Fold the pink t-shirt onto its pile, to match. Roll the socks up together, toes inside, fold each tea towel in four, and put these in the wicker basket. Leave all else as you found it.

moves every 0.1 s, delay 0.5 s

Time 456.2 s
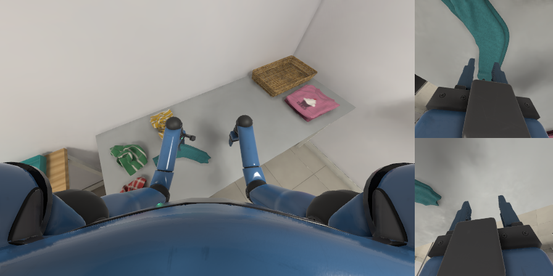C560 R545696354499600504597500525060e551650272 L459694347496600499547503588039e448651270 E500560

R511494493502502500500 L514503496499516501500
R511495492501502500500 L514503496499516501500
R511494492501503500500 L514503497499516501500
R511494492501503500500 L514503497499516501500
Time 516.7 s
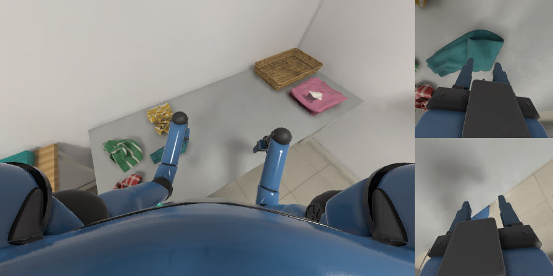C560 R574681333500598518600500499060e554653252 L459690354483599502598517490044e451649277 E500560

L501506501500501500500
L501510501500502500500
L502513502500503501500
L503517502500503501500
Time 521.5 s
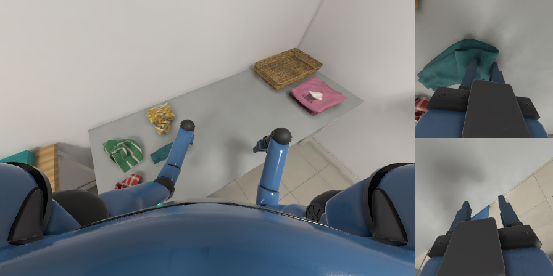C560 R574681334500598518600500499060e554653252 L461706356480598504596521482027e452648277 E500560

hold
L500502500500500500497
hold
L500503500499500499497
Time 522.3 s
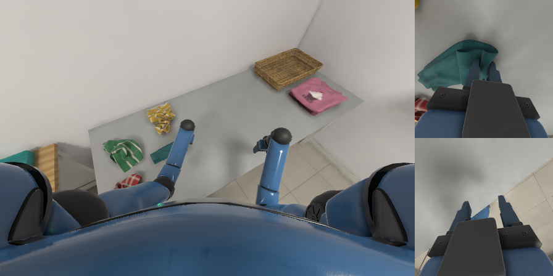C560 R574681334500598518600500499060e554653252 L461706356479598504596521482021e452648277 E500560

hold
L500502500500500499497
hold
L500503499500500499497
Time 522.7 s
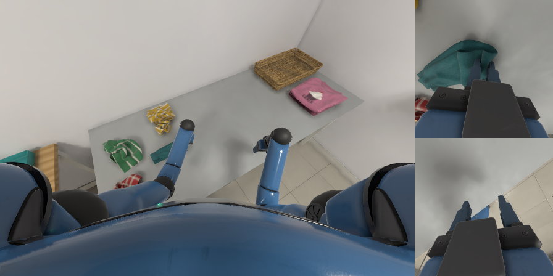C560 R574681334500598518600500499060e554653252 L461706356479598504596521482017e452648277 E500560

hold
L501503500500500499497
hold
hold
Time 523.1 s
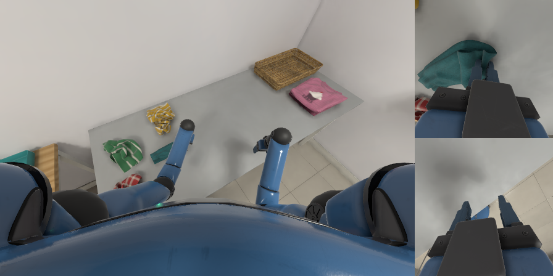C560 R574681334500598518600500499060e554653252 L461706356479598504596521482013e452648277 E500560

hold
L500503500499500500495
L500502499499500500495
L500500499
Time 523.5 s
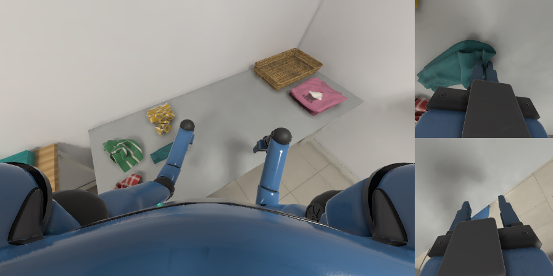C560 R574681334500598518600500499060e554653252 L461706356480598504596521482010e452648277 E500560

L500498500
hold
hold
hold
hold
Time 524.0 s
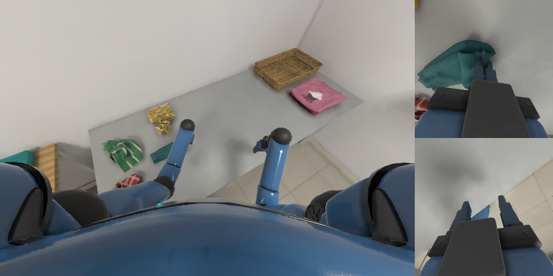C560 R574681334500598518600500499060e554653252 L461705356479598503596521482008e452648277 E500560

hold
L500498500500500498500
L499496499500499495500
L498493499500498492500
L497490499499498490500
L495488498498497488500
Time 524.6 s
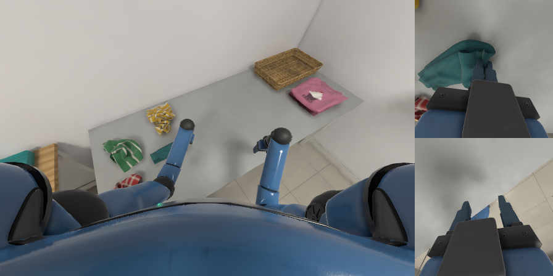C560 R574681333500598518600500499060e554653252 L461705356480598503596521482008e452648277 E500560

L494487498498495486500
L492486499499494485500
L491487498500493486500
L490487498500493487500
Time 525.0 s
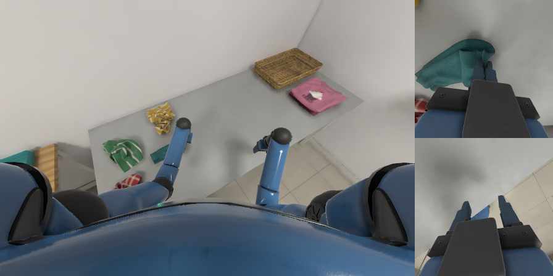C560 R574681333500598518600500499060e554653252 L460701356493600502599508485008e450649276 E500560

L489487498500493487500
L489488498500492486500
L488491497499491486500
L487494496500491487500
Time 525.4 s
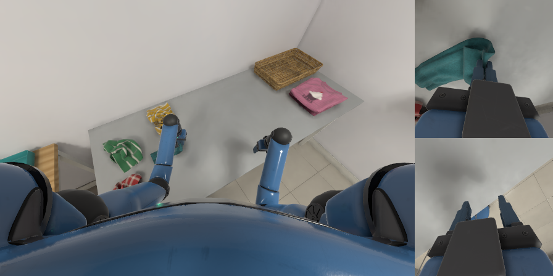C560 R574681333500598518600500499060e554653252 L457696355512599501599488493008e446649275 E500560

L487497495501492487500
L487500494502491488500
L486501494502490488500
L486502493503491488500
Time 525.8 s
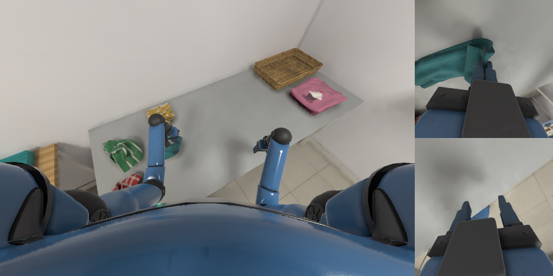C560 R574681333500598518600500499060e554653252 L452691354532595503595468505007e442650274 E500560

L486503494503491489500
L486505494502491489500
L486505494503491489500
L487506493503492490500
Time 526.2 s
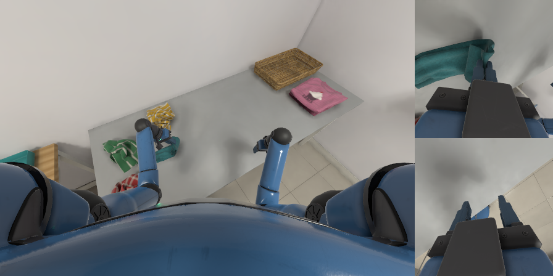C560 R574681333500598518600500499060e554653252 L446691352548587511586451516007e439651269 E500560

L488509493503493492500
L489510494503494493500
L491511494503494494500
L492511495502495495500
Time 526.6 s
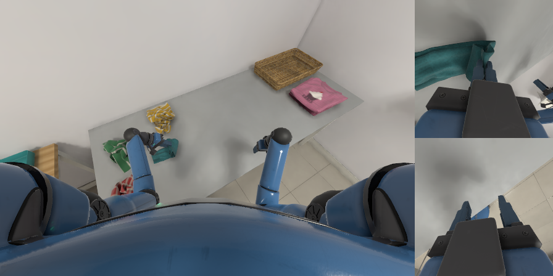C560 R574681333500598518600500499060e554653252 L440693349560577522573436524007e437652264 E500560

L493510496502496495500
L495507497502497496500
L498505498501498498500
L499503499
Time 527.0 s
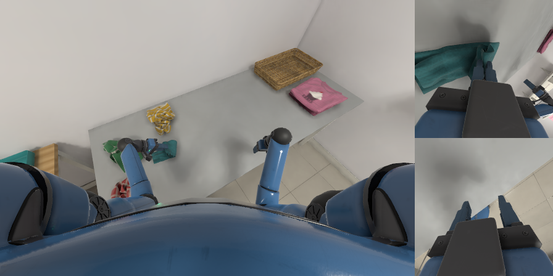C560 R574681333500598518600500499060e554653252 L435697346566569531563427528007e437652260 E500560

hold
hold
L499500497499501500500
L497502495499502500500
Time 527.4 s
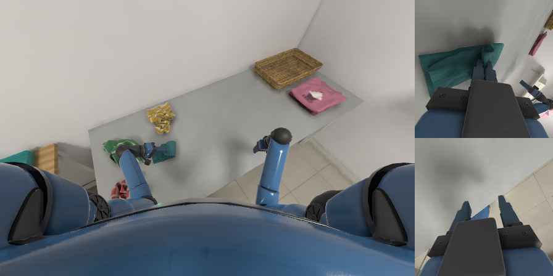C560 R574681333500598518600500499060e554653252 L433701345568564536557423529007e437653258 E500560

L496503495500502500500
L497502495500502499500
L498501497
L499500499499501500500
hold
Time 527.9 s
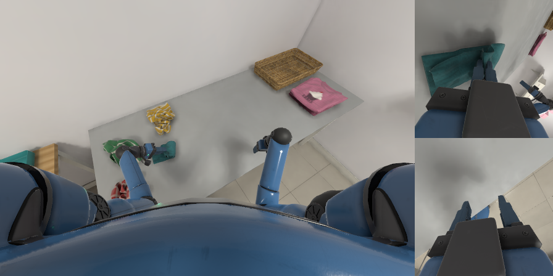C560 R574681333500598518600500499060e554653252 L432701344568564535558423529007e437653259 E500560

hold
hold
L500500500500500500521
L499499500
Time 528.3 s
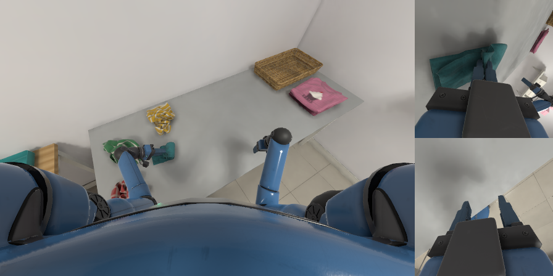C560 R574681333500598518600500499060e554653252 L431702343570564533558423528007e436652259 E500560

L498497499501499500500
L497496499
L496496498
L494496497
L493496496
L492496496
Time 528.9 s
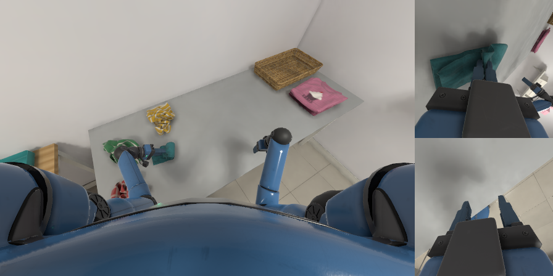C560 R574681333500598518600500499060e554653252 L431701343569564532558423528007e436652259 E500560

L491496496
L490495495
L490495495
hold
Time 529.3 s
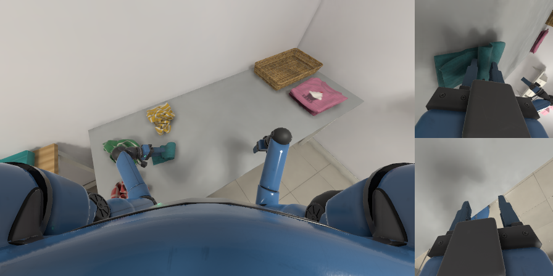C560 R574681333500598518600500499060e554653252 L429700342569564533558423528028e436652259 E500560

L499499499
hold
hold
L500498500499501502518
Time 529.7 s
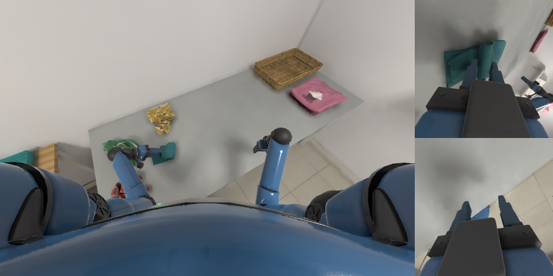C560 R574681333500598518600500499060e554653252 L424698339569564534558423528028e435652259 E500560

L501495500498501504500
L501491501497502507500
L502489501496502509500
L503487501495503511500
L505486501494504513500
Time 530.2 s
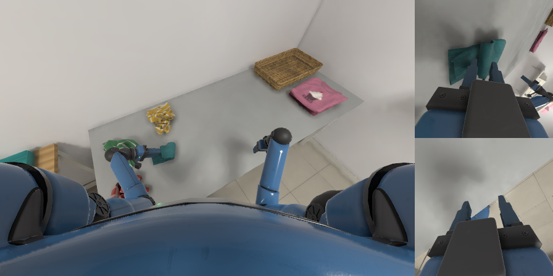C560 R574681333500598518600500499060e554653252 L424697339569565532559424528028e435652259 E500560

L505487502494504514500
L505490503494504514500
L506494503495504514500
L507498502495504514500
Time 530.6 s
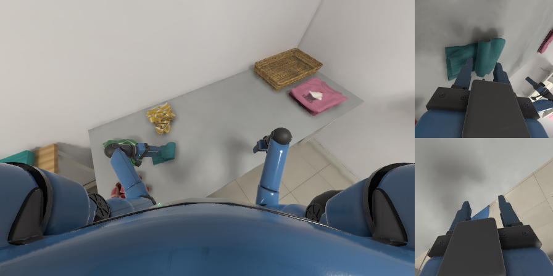C560 R574681333501598518600500499060e554653252 L425693340560575526569434530046e436652259 E500560

L508500502495504514500
L508500504496504514500
L509501504496504515500
L510501504496504515500
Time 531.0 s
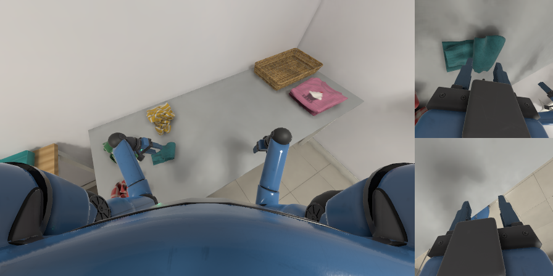C560 R574681333501598518600500499060e554653252 L427688341546587517582451530046e437652262 E500560

L511500504497504514500
L512500504497504514500
L514500504496504515500
L514500505496504514500
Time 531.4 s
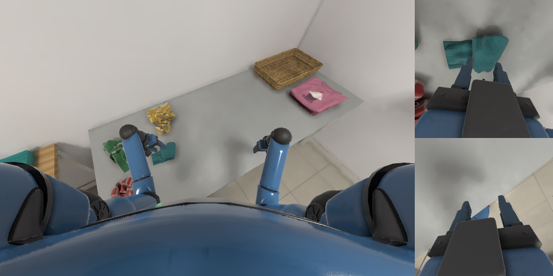C560 R574681333501598518600500499060e554653252 L431689342523597508593476527046e440652264 E500560

L513499505496504512500
L512499504497503511500
L509500502498502508500
L505500501499502505500
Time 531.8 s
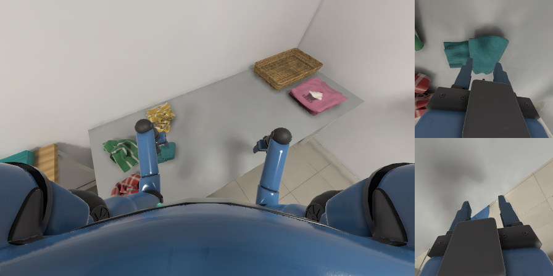C560 R574681333501598518600500499060e554653252 L435689344504600503597495523046e443652266 E500560

L502499501
hold
hold
L500502500
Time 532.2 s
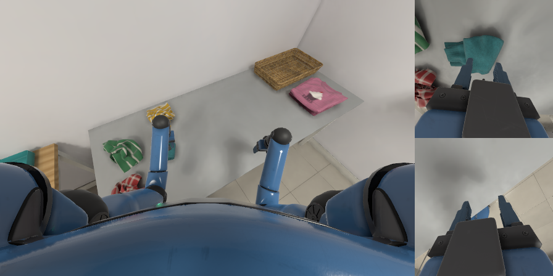C560 R574681333501598518600500499060e554653252 L441689345485599497597516517046e446651270 E500560

L500505500
L500509500499499501500
L500511501
L500513502500499501500
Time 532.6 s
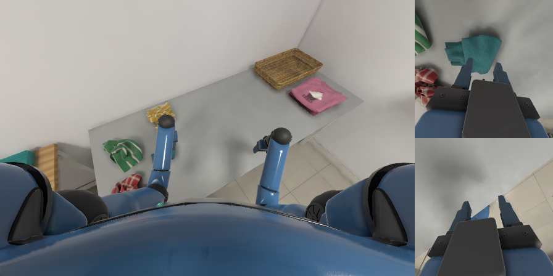C560 R574681333501598518600500499060e554653252 L442689346483598497597517516046e446651270 E500560

L499516501
L499517501500499501500
L499516501
L500514501500499501500
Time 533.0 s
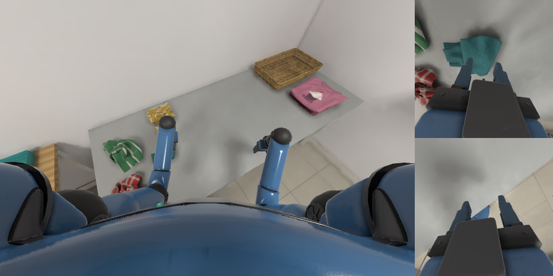C560 R574681333500598518600500499060e554653252 L442692346482598496597519517046e446651270 E500560

L500513501
L500509501
L500506500500499500500
hold
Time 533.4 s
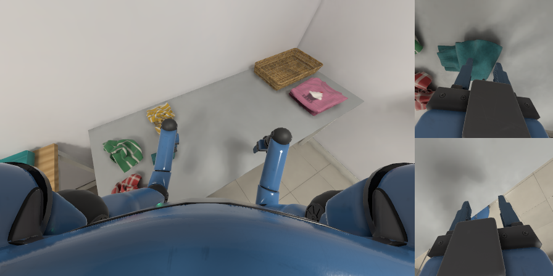C560 R574681333500598518600500499060e554653252 L441700347480598496596520518046e446651270 E500560

hold
hold
hold
hold
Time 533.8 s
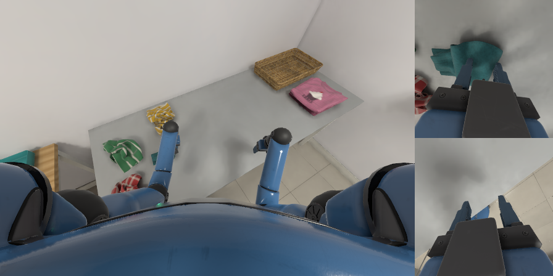C560 R574681333500598518600500499060e554653252 L441704347480598495596521519046e446651270 E500560

L499501500
L499502500
hold
L500501500
L500501500
L500502500
hold
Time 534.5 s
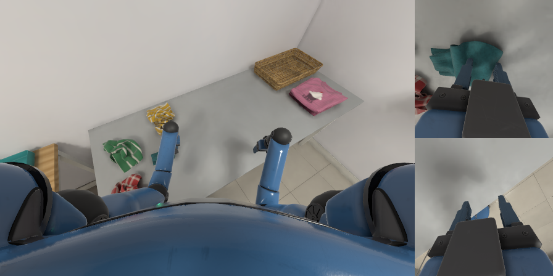C560 R574681333500598518600500499060e554653252 L441704347480598495596521520046e446651270 E500560

L499501500
hold
hold
hold
hold
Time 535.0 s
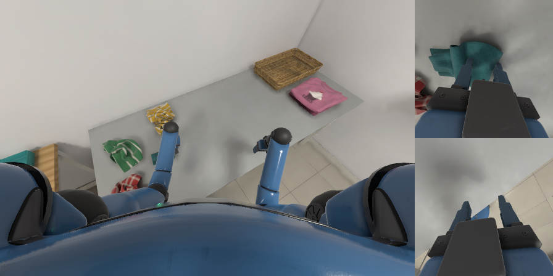C560 R574681334500598518600500499060e554653252 L441705347480598495596521520046e446651270 E500560

hold
L500502500
hold
L499502500
L499502500500500500497
L499501500500500500490
L500501500500500500490
L500502500500500500490
L499502500500500500505
L500501500500500499509
hold
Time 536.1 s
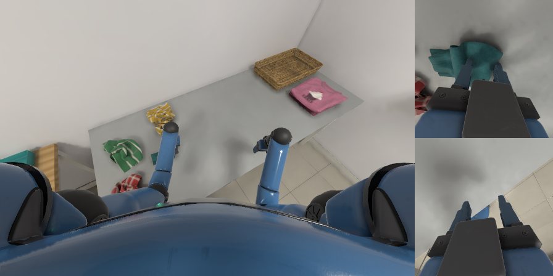C560 R574681334500598518600500499060e554653252 L441705347480598495596521520046e446651270 E500560

hold
hold
L500501500500500500497
hold
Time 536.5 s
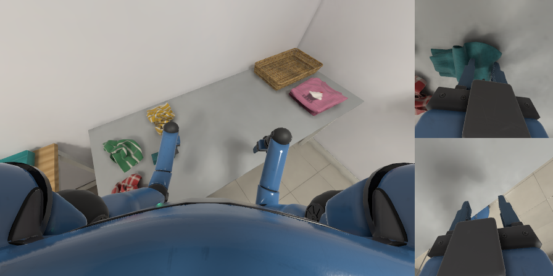C560 R574681334500598518600500499060e554653252 L441705347479598495596521520039e446651270 E500560

hold
hold
L500501500
L500502500
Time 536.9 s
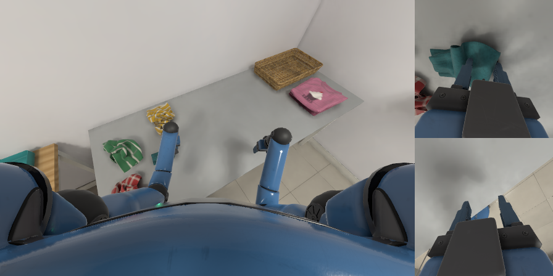C560 R574681333500598518600500499060e554653252 L441705347480598495596521520044e446651270 E500560

L500502500501501500503
L500502500
L500502500500500499500
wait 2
L500502500500500500497
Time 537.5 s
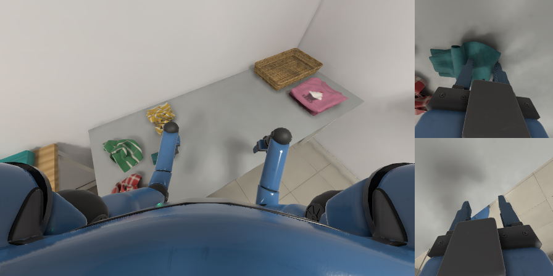C560 R574681334500598518600500499060e554653252 L441705347479598496596521519044e446651270 E500560

hold
hold
L499501500500500499509
L499502500500500499507
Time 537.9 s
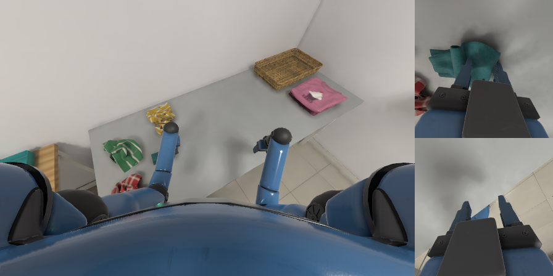C560 R574681334500598518600500499060e554653252 L441705347480598495596521519047e446651270 E500560

L500502500500500499507
hold
L500502500500500500507
L500502500500500500497
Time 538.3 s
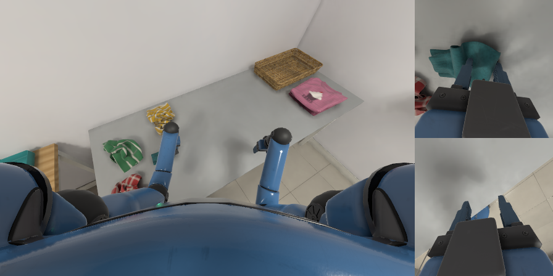C560 R574681334500598518600500499060e554653252 L441705347479598495596521519044e446651270 E500560

hold
hold
hold
L501502500500500499497
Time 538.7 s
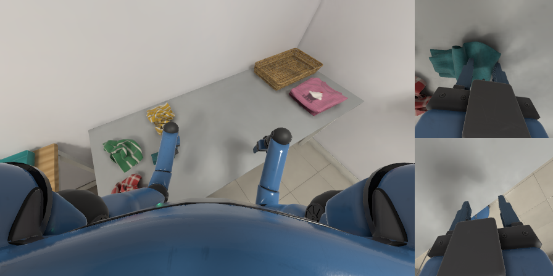C560 R574681334500598518600500499060e554653252 L441705347479598495596521519042e446651270 E500560

hold
L500502500500500499497
hold
L501502500500500499497
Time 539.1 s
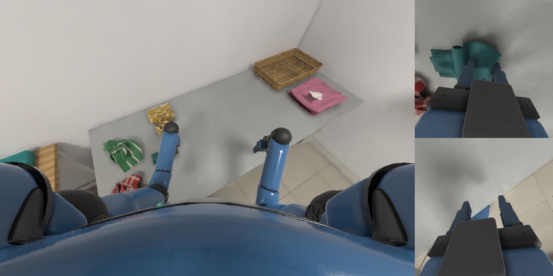C560 R574681334500598518600500499060e554653252 L441705347479598495596522519040e446651270 E500560

hold
L501502500500500499497
hold
L500502500500500499497
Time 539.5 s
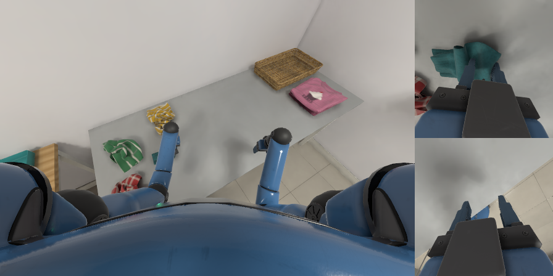C560 R574681334500598518600500499060e554653252 L441705347479598495596521520036e446651270 E500560

hold
L500502500500500500497
hold
L501503500500500499497
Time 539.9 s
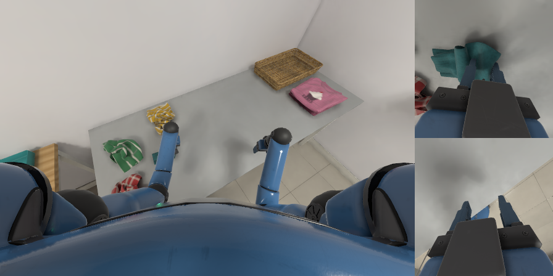C560 R574681334500598518600500499060e554653252 L441705347479598495596521520033e446651271 E500560

hold
L500502500500500500497
hold
L501503500500500499497
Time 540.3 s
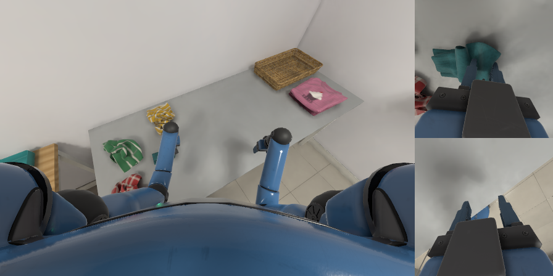C560 R574681334500598518600500499060e554653252 L441705347479598495596521520030e446651271 E500560

hold
L500502499500501499497
hold
L501503500500500500497
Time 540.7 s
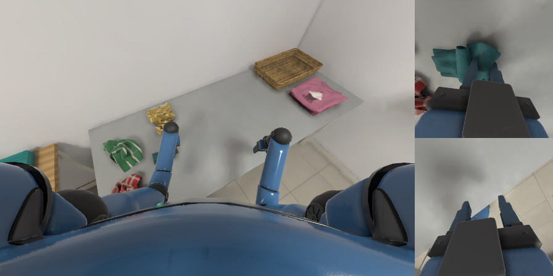C560 R574681334500598518600500499060e554653252 L441705347479598495596522520026e446651271 E500560

hold
L500502500500500499497
hold
L501503500500500499497
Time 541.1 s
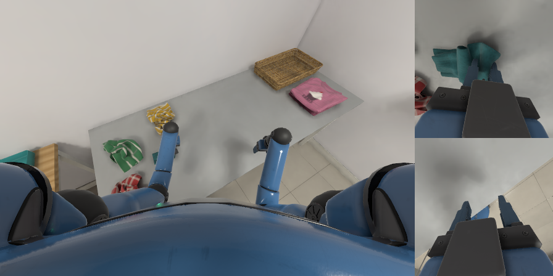C560 R574681334500598518600500499060e554653252 L441705347480598496596521519025e446651270 E500560

L501503500500500500490
L500502499500500500490
L500503499500500499491
L500501500500500499491
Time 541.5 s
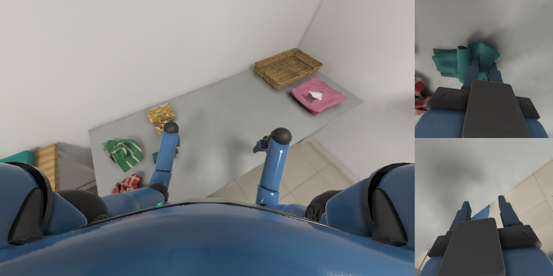C560 R574681334500598518600500499060e554653252 L441705347479598496596521519024e446651270 E500560

L500499500499500499493
L501499500499500499493
L501500500500500500494
hold
